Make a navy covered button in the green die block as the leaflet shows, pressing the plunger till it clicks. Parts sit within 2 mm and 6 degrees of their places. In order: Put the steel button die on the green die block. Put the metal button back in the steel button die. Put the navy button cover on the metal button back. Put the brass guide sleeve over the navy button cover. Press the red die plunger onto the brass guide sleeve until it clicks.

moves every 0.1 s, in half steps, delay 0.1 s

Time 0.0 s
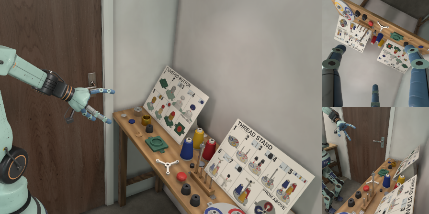C532 R454672511578556527467502594142t500418647i571541647m429541647e386587426

hold
B504500500
B513502500
B525504500
B537505500
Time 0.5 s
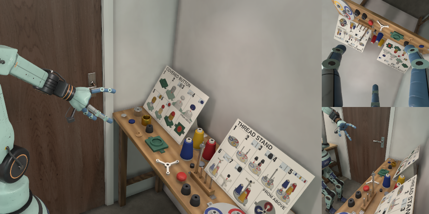C532 R456672513578556527467501594142t500418647i571541647m429541647e387587428

B548506500
B556507500
B561508500
B562509500
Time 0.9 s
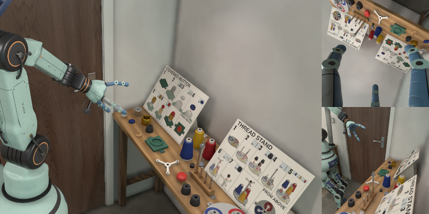C532 R469672532578556527467501594142t500418647i571541647m429541647e398587444

B562509500
B559508500
B552506500
B543505500
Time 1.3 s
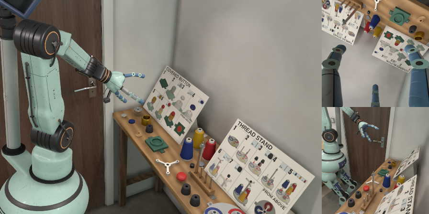C532 R485672554578556527467502594142t500418647i571541647m429541647e414587466

B533504500
B521503500
B509502500
hold
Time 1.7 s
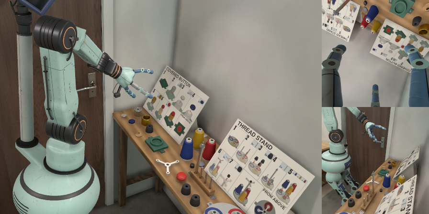C532 R493672565578556527467502594142t500418647i571541647m429541647e423587479

hold
hold
hold
hold
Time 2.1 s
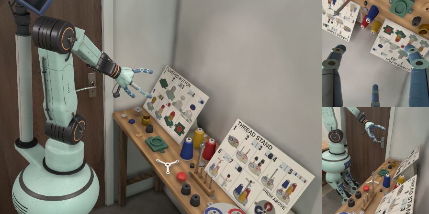C532 R492672564578556527467501594142t500418647i571541647m429541647e423587479

hold
hold
hold
hold
hold
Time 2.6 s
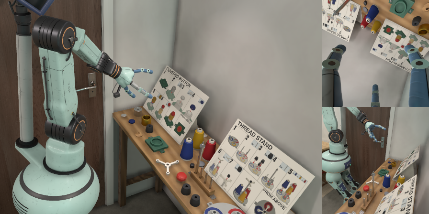C532 R492672564578556527467501594142t500418647i571541647m429541647e423587479

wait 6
R500508512498500513500t500511500i491495500m509495500
R498518524498500524500t500512500i490494500m510494500
R499524533498498532500t500511500i491495500m509495500
R499526538498498536500t500507499i491495499m509495499
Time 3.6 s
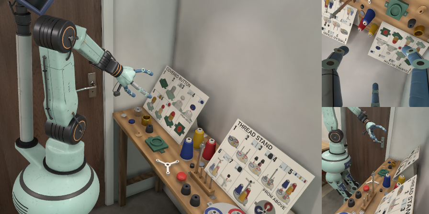C532 R492674567573563526467499594130t500427647i563536647m437537647e423587482

R500528539499498538500t500506500i491495500m509495500
R500530539499498538500t500505500i491495500m509495500
R500532542499498538500t500506500i490494500m510494500
R499536545499496538500t500507500i490494500m510494500
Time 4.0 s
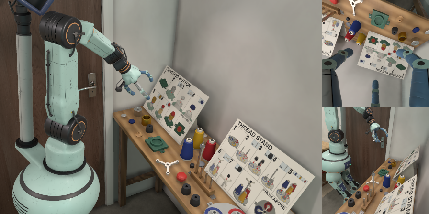C532 R491681575552581526467491594109t500435647i553531647m447531647e426586491

R500540549500498539500t500508500i490494500m510494500
R498546555504498537500t500508500i491495500m509495500
R496556568504500530500t500508500i496498500m504498500
R493564577505502520500t500508500i497498500m503498500
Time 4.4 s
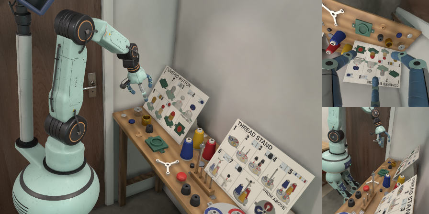C532 R490688585530592527469483593088t500443647i543525647m457525647e434588505

R491570582506504510500t500508500
R490570583506504506500t500501500i494496499m506496499
R490570583508504505500t500508499i484491497m516491497
R490570583507504503500t500504499i496498499m504498499
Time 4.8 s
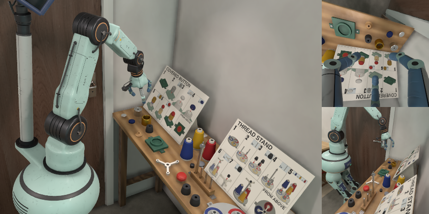C532 R488705604518594529474476593074t500453647i538522647m462522647e444595524

R490572583503504505500t500510498i493496498m507496498
R490572583498506508500t500499500i509505501m491505501
R491574582488506512500t500497501
R493576581479506512500
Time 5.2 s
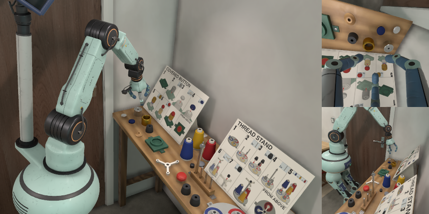C532 R486720623514594530479474594057t500460645i530517645m470517645e450607542

R493576574472506515500
R495574566470506516500
R497564549475504513500
R497552530482502509500
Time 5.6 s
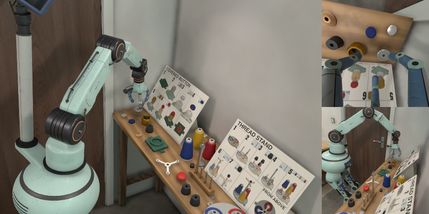C532 R484735637505599512484489598072t500456647i538522646m462522646e455630563

R499532514490502503500
R501512506
hold
hold
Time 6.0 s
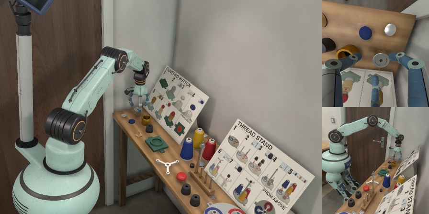C532 R484744642500600500487500599072t500456647i538522646m462522646e457643569

hold
R500500500
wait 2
R496514512t500505494i495498494m505498494
R491532524
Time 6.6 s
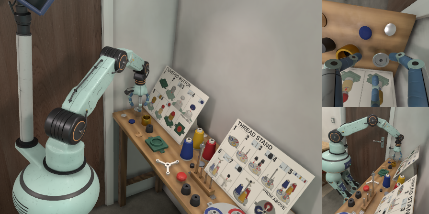C532 R484744643500600500487500599072t500456647i538522646m462522646e457643569

R492546521t500505494i496498494m504498494
R496548512t500505494i496498494m504498494
R498540504i496497494m504497494
R498526501t500503496i496497494m504497494
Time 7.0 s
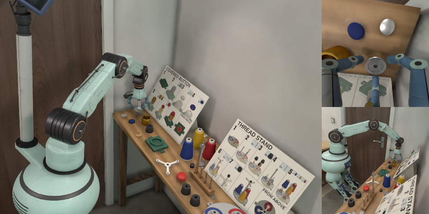C532 R482753646500600500487500599058t500462639i532519639m468519639e456652573

R500516500t500502498i496497496m504497496
Rt500502498i496498498m504498498
R500502500t500502497i496498499m504498499
Rt500503498i501501500m499501500
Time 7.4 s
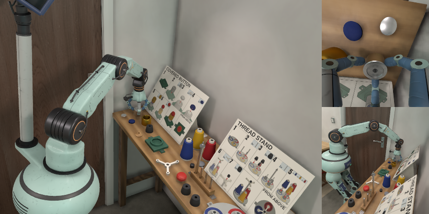C532 R482757646500600500486500599048t500467635i527516633m473515633e457654574

Rt500504499i501501500m499501500
Rt500502501i495497498m505497498
Rt500508498i486492493m515491493
Rt500514494i478488487m522487487
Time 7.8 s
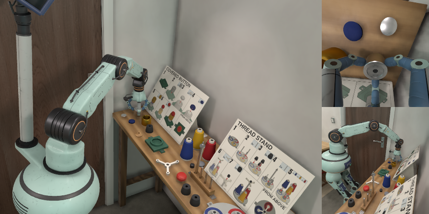C532 R482757646500600500486500599046t500468634i527515633m473515633e457654574

Rt500516492i478488485m522487485
Ri478489486
hold
R500494500
R499472498504500500500i479489487
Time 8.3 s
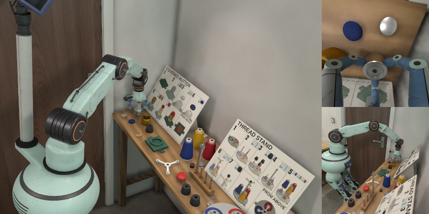C532 R482757647500600500486500599043t500469634i526514632m475514632e457654574

R501444495511498495500
R508426479523498491500
R514424457529498487500
R521434434531498486500
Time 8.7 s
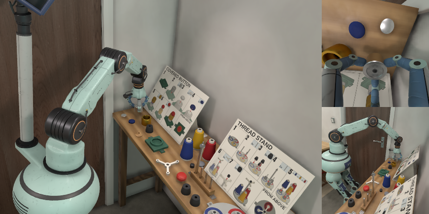C532 R483748645504600509485491599043t500469634i525514632m475514632e456641569

R527446418528498485500
R533460408521500485500
R535468404513500487500
R534478402504500491500
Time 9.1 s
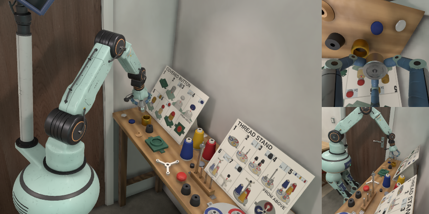C532 R488737631514595529483474595043t500469634i525514632m475514632e455618552

R535486404495500496500
R537494403488500500500t500516492m521489487
R540498403483500503500
R539506406476498507500
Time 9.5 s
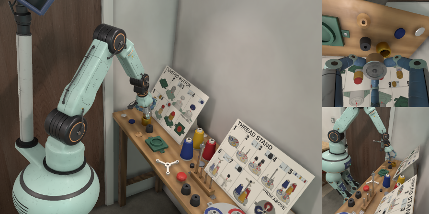C532 R496734610519593531481472594043t500469634i526514632m475514632e457609541

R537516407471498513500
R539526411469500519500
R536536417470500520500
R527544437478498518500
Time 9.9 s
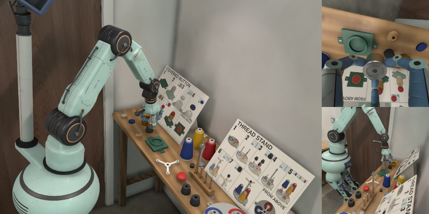C532 R506738587510599512481490598043t500469634i525514632m475514632e463610536

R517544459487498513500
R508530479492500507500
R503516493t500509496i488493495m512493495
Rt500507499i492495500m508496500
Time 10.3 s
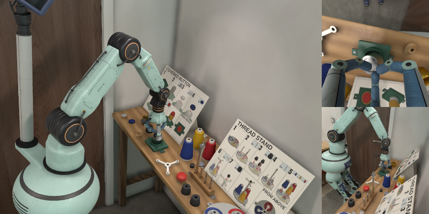C532 R510746577500600501481499598009t500483627i509506622m491505622e471616538

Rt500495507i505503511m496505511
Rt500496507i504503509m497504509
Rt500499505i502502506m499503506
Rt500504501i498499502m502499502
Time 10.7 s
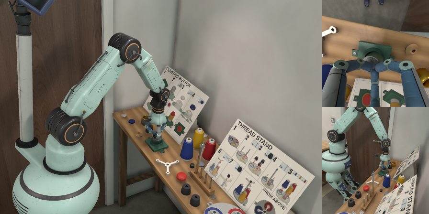C532 R510747576500600500481500598008t500484631i509505630m491504630e472617538

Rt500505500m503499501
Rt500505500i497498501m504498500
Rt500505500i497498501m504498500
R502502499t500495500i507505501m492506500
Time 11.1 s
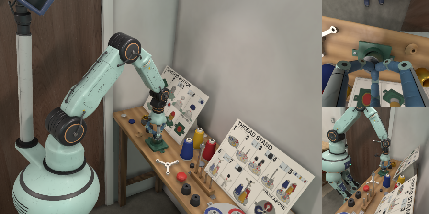C532 R510746577500600500481500598002t500489632i507504632m493503632e471616538

R508496498t500481500i521513500m482511500
R511488495t500478504i535521509m472517510
R508488498t500477512i528517513m477513513
R504492500t500482513i513508510
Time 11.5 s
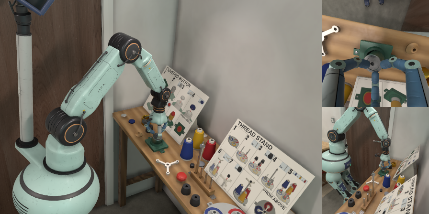C532 R511746576500600500481500598025t500479633i518510633m484509633e472616537

Ri503502506m492505505
Ri499499503
hold
hold
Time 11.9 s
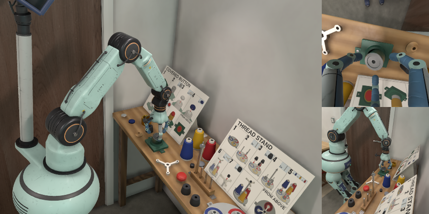C532 R512744576500600500481500598071t500457647i539523646m463521646e471616537

Rt500499500
hold
Rt500504495i496497495m504498495
R499504498509500504500t500505494i496497494
R500508496518500506500t500502500i497498500m503498500
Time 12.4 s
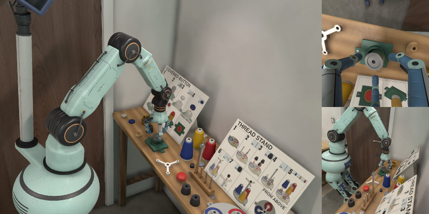C532 R512744576500600500481500598069t500457646i537522646m463521645e471616537

R504510491524500509500t500509498i489494497m511493497
R504514491528500511500t500501498i499500498m500499498
R501518495524500509500i501501497
R502520499518500506500t500496499
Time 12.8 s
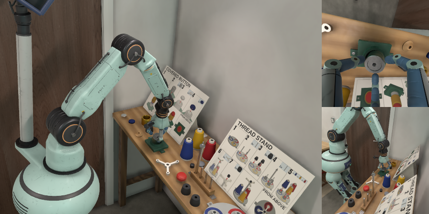C532 R512747575492598519482480596053t500464641i530517641m470517641e475616533

R499522503511500503500
R496524505m499501500
R498516504
hold
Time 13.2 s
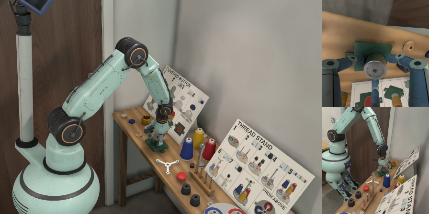C532 R512752576491596526482473595061t500461641i534520641m466519640e479619533

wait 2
Rt500504496i496497494m505498494
Rt500505493
Rt500504494i496498494m504498494
Rt500502497i496498496m504498496
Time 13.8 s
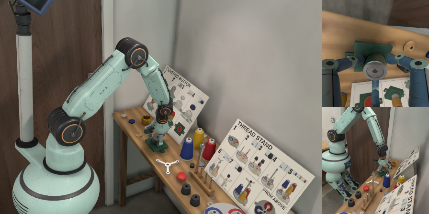C532 R512752576491596526482473595056t500464639i531518638m469518638e479619533

Ri496498498m504497498
Rt500501499i496498499m504497499
Rt500499503i499500500m500499500
Rt500503502i494496497m506496497
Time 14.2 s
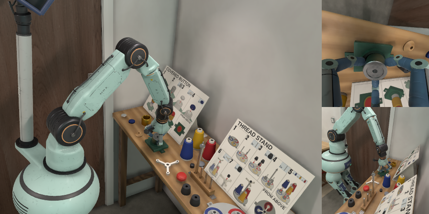C532 R512752576491596526482473595048t500467634i527516633m473516633e479619533

Rt500511499i485492492m515492492
Rt500518493i479488486m522488486
hold
Rm520489488
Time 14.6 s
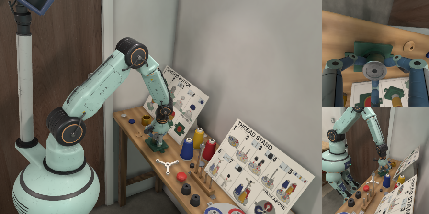C532 R512752576491596525482473595043t500469636i525514632m475514632e479619533

R500498500t500514494i482490489m518490489
R500496500t500510497i486493493m513493493
R498494501495500499500
R497490502484500496500t500510496
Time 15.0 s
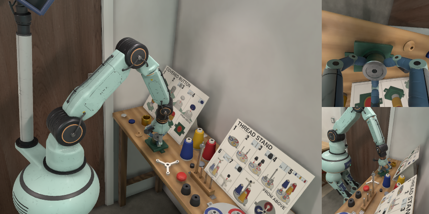C532 R512752576491596525482473595043t500468637i525514632m475514632e479619533

R498488504474500492500t500512494i485493492m515493492
R499488505470500490500t500514493i483491490m517492490
R500490504474500488500t500516492i481490489m519491489
R501494502483500491500t500517492i480490488m520490488
